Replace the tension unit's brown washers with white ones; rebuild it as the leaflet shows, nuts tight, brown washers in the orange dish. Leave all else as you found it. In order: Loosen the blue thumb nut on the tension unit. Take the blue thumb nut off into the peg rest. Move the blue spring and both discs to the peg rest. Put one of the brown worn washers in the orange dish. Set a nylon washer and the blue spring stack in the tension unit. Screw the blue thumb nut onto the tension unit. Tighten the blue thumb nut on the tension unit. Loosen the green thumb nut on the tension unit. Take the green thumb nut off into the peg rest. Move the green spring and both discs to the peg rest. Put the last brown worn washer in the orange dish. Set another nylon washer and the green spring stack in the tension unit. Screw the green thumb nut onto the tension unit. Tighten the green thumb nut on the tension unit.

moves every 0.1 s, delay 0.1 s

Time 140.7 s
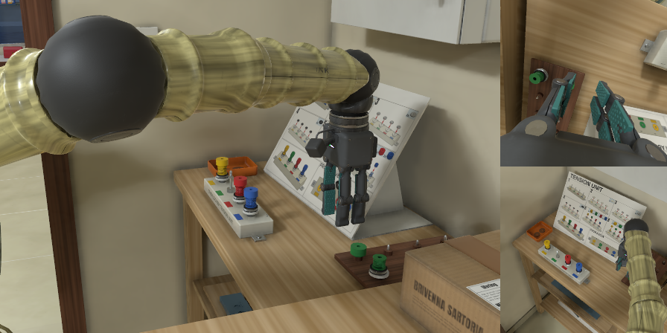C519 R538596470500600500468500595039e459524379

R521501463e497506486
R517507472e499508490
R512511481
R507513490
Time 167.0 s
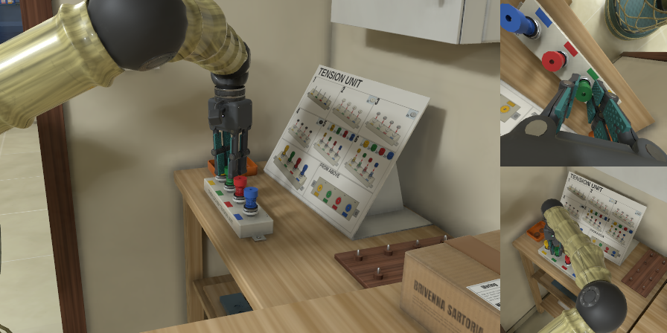C519 R485598535500600500438500578024e460508423

R500500500501555500500e485475510
R500500500500555500500e485477511
R500500500500554500500
R500500500500555500500e482474515
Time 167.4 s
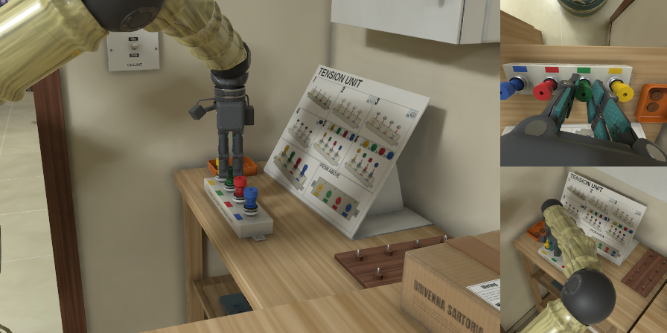C519 R485598535500600500516500599024e453497428

R500500500500555500500
R500500500500555500500e479475519
R500500500500554500500
R500500500500540500500e483482517
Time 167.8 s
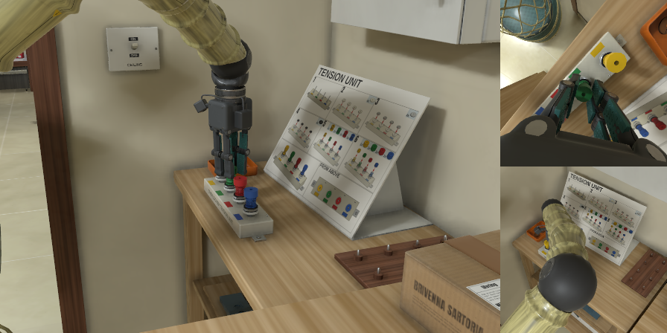C519 R485598535500600500584500555024e444487436

R500500500499518499500
hold
hold
R500499500500499500510
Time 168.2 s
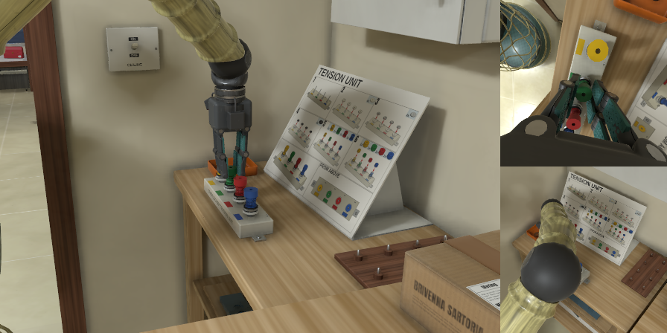C519 R485597535500600500595500531024e442484438

R500499500500495500500
R500499500500476500500e511512489
R500499500500456500500e520522481
R501501500500447500500e523526480
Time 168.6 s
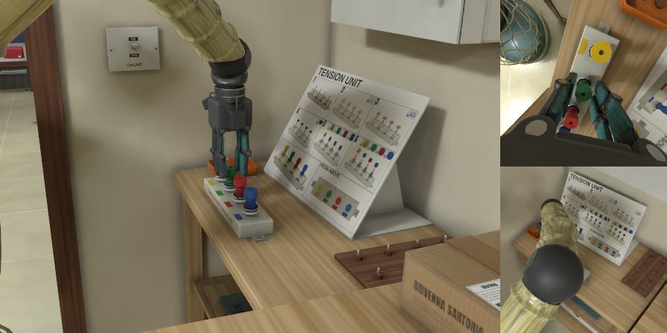C519 R485597536500600500584500554034e446489434

R500500500500445500500e522526481
R499500501500445500500e520526483
R500500500500446499500e518526485
R500501500500446499500
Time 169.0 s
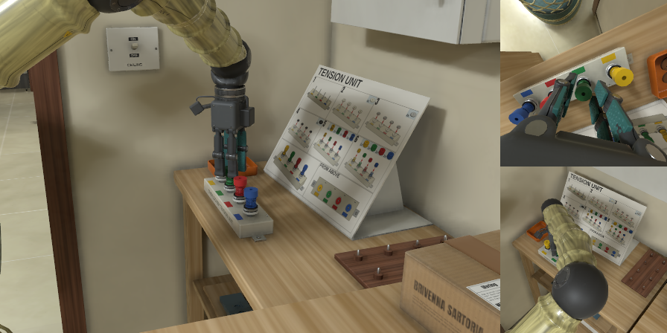C519 R485597536500600500517500599034e455500426

R500500500499445500500e515525489
R499500501499445500500e516527490
R500501501500446500500
R500501500500446500500e511523492
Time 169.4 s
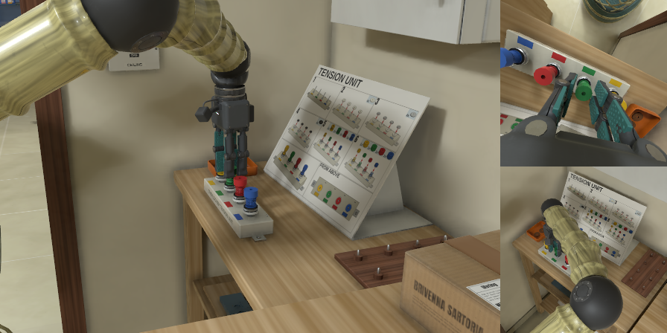C519 R485598536500600500439500579034e461511421

R500500500500447499500e511524493
R500500500499448500500e510522494
R500500500499448500500e509520496
R499501501500448500500e508520496
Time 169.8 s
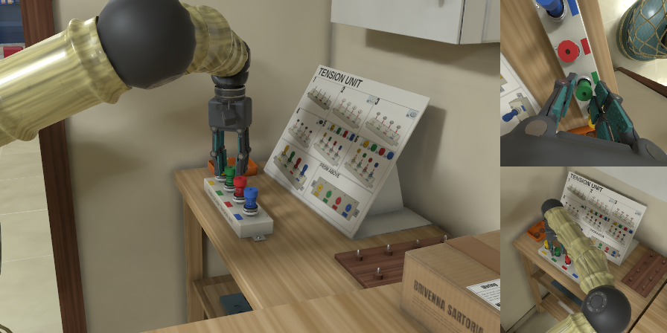C519 R485597535500600500401500511034e465521419

R499501500500448499500e507519496
R500500500500448499500e506518497
R500500500500448500500e506517498
R500500500499448500500e506517498
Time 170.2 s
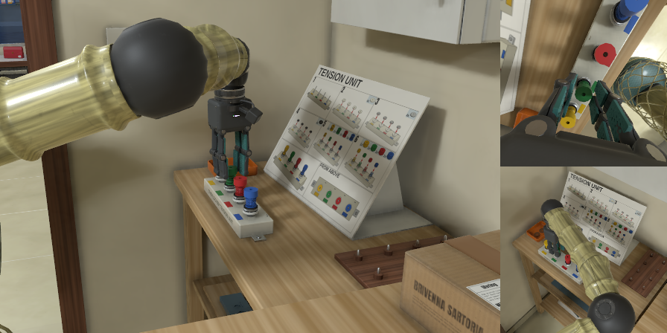C519 R485598536500600500423500437034e468529417

R500500500499448499500e505516499
R499501500500448500500e505517500
R499500501500448500500e504515499
R500500500500448499500e504514499
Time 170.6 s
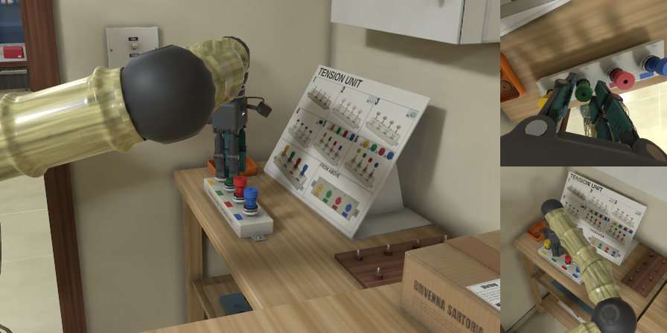C519 R485598536500600500491500400034e470536416

R500500500500447499500e504514500
R500500500499456500466
R500500500499477500500
hold
